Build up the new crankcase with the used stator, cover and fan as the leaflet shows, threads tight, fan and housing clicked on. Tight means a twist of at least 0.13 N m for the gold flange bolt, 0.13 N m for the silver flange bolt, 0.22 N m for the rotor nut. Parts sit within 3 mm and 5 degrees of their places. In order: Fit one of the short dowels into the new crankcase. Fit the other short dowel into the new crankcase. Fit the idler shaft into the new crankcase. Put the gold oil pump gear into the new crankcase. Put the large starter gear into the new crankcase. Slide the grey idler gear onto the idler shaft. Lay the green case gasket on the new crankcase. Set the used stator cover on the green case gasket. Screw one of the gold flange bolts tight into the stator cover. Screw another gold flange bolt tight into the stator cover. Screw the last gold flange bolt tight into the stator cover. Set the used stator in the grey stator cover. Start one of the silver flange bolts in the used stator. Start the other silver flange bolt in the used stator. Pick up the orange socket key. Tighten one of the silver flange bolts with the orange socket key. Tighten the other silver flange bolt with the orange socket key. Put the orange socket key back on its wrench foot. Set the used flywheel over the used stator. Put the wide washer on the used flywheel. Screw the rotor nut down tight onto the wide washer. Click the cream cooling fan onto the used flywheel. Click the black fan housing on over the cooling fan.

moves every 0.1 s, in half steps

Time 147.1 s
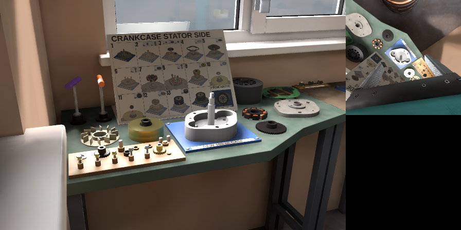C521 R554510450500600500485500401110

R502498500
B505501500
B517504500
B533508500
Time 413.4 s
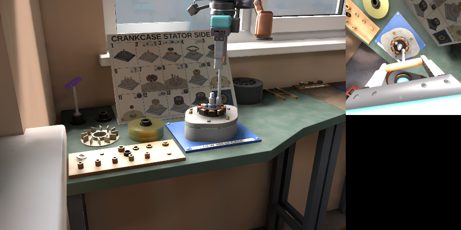C521 R533545467500600500526500597089

R502474498500482500500
R504484499500452500500
R502494500500418500500
R502496500500392500500
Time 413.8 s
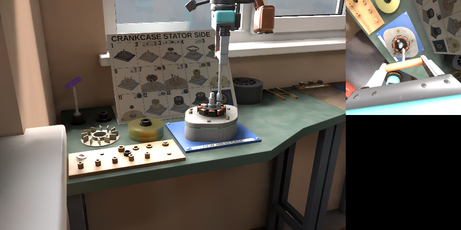C521 R533543467500600500492500600089

R502496498500376500500
R502496498500370500500
R502496498500368500500
R502496498500368502500
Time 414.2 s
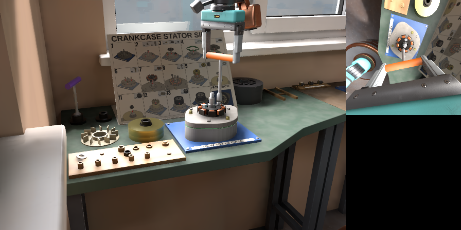C521 R533543467501600500423501563089

R502496498500370502500
R502496498500370502500
R502498500500370500500
R502498500500370500500
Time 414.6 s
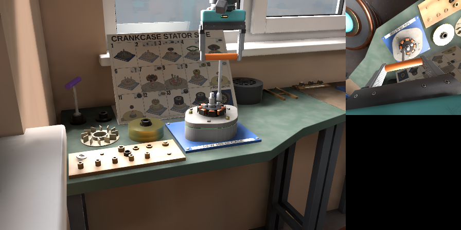C521 R533543467501600500401501487089

R502496500500370500500
R502496498500368502500
R502496498500368502500
R502496498500368500500
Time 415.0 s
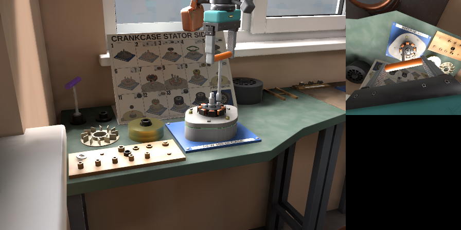C521 R533543467500600500442500419089

R502496498500370500500
R502496498498370500500
R502496500498370500500
R502496500498370500500
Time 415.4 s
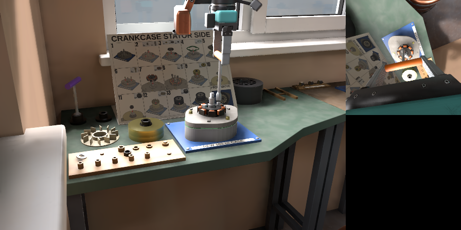C521 R533543467500600500520500402089

R502498500500370500500
R502498498500370500500
R502496498500370500500
R502496498500370498500
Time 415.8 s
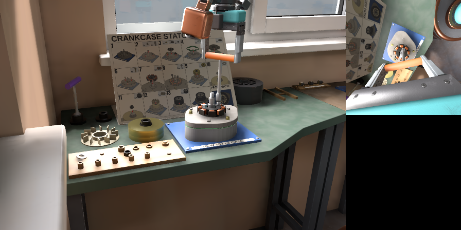C521 R533543467500600500585500447089

R502496500500368498500
R502498500500372500500
R502496500498392500500
R504496497500418500500
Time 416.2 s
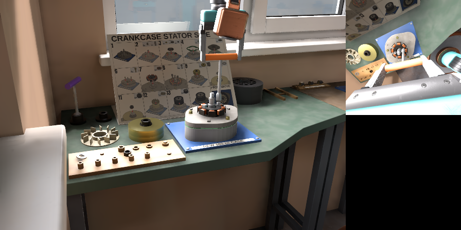C521 R533543467500600500598500518089

R502496498500452498500
hold
R502498500500494500500
hold
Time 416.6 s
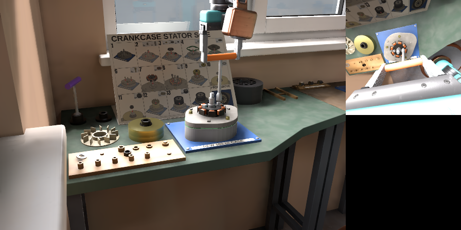C521 R533543467501600500594499533089

R502496498
hold
hold
hold
R501496496
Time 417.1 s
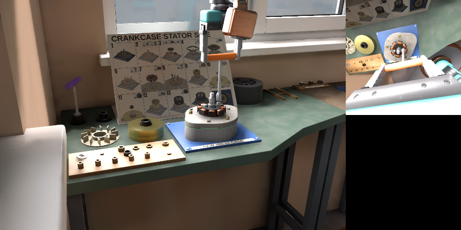C521 R533543467501600500594500533089

R501496496500498500500
hold
hold
hold
R502500500
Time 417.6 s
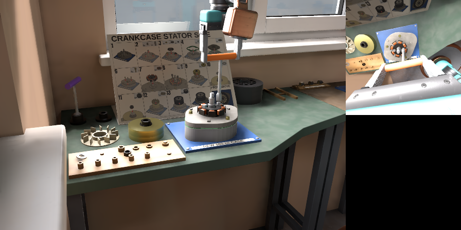C521 R533543467501600500594499534089

R500500502
R500502502
R502502502
R502504500
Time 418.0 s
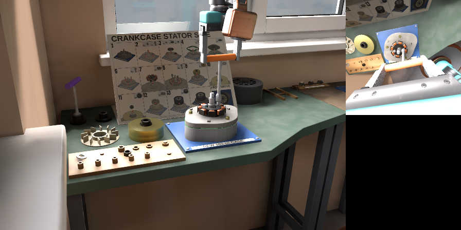C521 R533543467501600500594499534089

R502506500
R502510498
R502512498
R502510498
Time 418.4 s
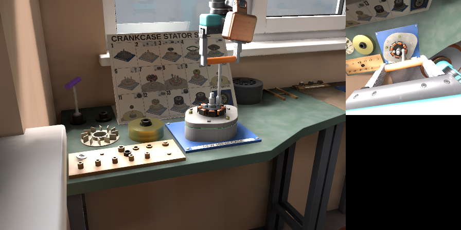C521 R533545467501600500594499534089

hold
hold
R502500500500524502500
R502500500500550502500
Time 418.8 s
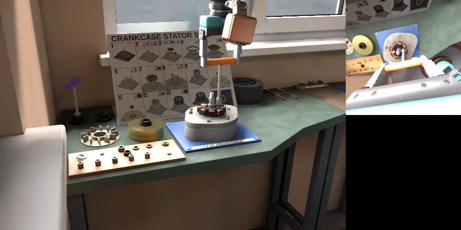C521 R533546467501600500595499531089

R502500500500584502500
R500500498500610500500
R500500498500626500500
R500500498500632502500
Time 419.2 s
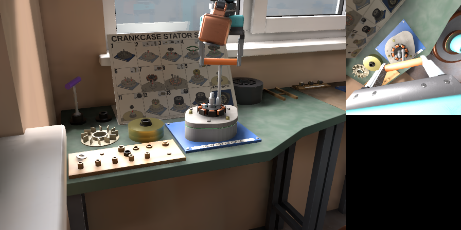C521 R533546467501600500596499470089

R502498500502632502500
R502498500502632502500
R502498500502632502500
R502498500502630502500
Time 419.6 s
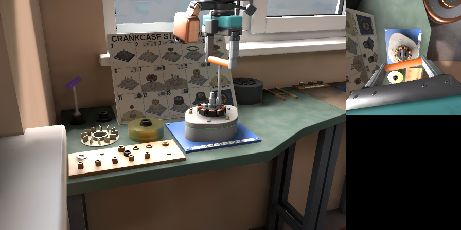C521 R533546467501600499543499410089

R502498498502630502500
R500498498502630502500
R500498498504632501500
R500498500502632502500
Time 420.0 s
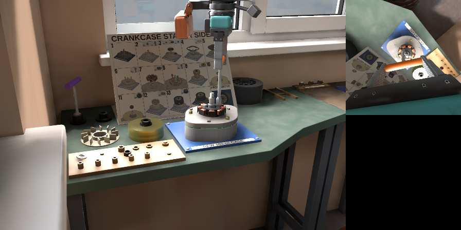C521 R533546467501600499464500407089

R502498500502632502500
R502498500502630502500
R500498500504630499500
R500498500502630500500
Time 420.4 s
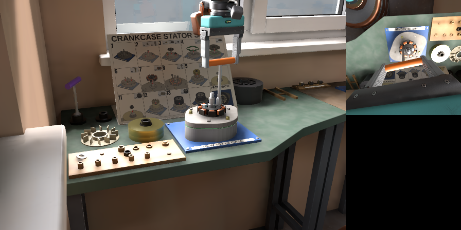C521 R533546467500600499407500463089

R500498500502632500500
R502498500502632500500
R502498500502630500500
R502498500502630500500
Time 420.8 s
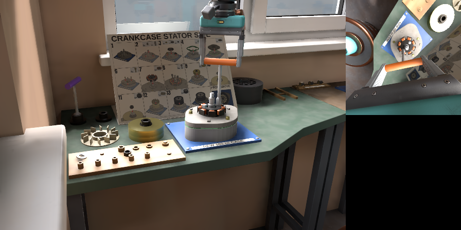C521 R533546467500600499410500543089

R502498500502630500500
R502498500502632500500
R502498500502632500500
R502498500500628500500
